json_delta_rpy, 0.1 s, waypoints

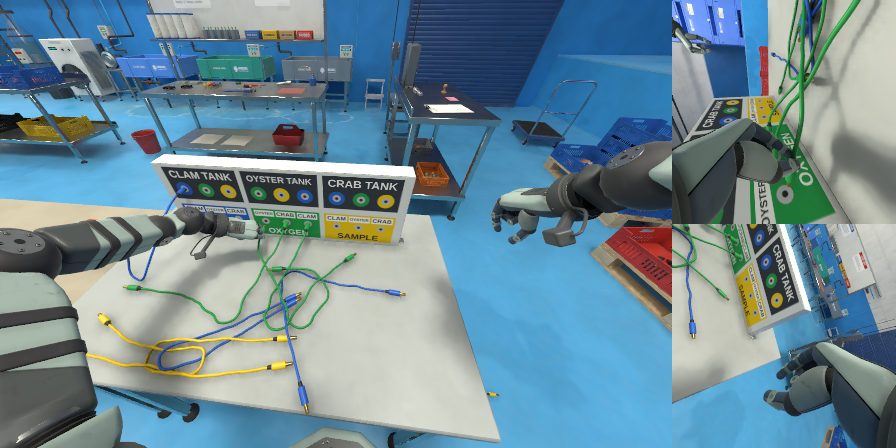R 479 -274 1076, 8 -19 -98, 91 42 -1, 10, tips 13 23 105, 13 56 105, 5 37 63, -8 34 55. L 608 308 873, 62 -8 -78, 1 100 -9, 0, tips 13 -33 104, 14 -48 105, 6 -38 53, -8 -36 47. Base. Head 7 41. Camera 138 10 1369, 74 9 -66, 12 -99 0

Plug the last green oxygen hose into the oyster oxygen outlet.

{"right": {"position": {"x": -0.6, "y": 0.5, "z": 0.4}, "rotation": {"roll": 0.0, "pitch": 0.0, "yaw": 0.5}, "grip": 0.12, "thumb": {"thumb_x": 0.0, "thumb_y": -0.1, "thumb_z": 0.0}, "index": {"index_x": 0.3, "index_y": -0.5, "index_z": 0.8}, "middle": {"middle_x": -0.1, "middle_y": -0.1, "middle_z": 0.0}, "ring": {"ring_x": 0.0, "ring_y": -0.1, "ring_z": 0.4}}, "left": {"position": {"x": 9.9, "y": 1.2, "z": 4.0}, "rotation": {"roll": -0.1, "pitch": 0.4, "yaw": 0.1}, "thumb": {"thumb_x": 1.7, "thumb_y": -21.9, "thumb_z": -10.0}, "index": {"index_x": 3.6, "index_y": 21.1, "index_z": -10.1}, "middle": {"middle_x": 0.0, "middle_y": 0.0, "middle_z": -0.1}, "ring": {"ring_x": 0.0, "ring_y": 0.9, "ring_z": 0.8}}, "base": {"forward": 0.1, "left": 0.4, "turn_left": 0.0}}
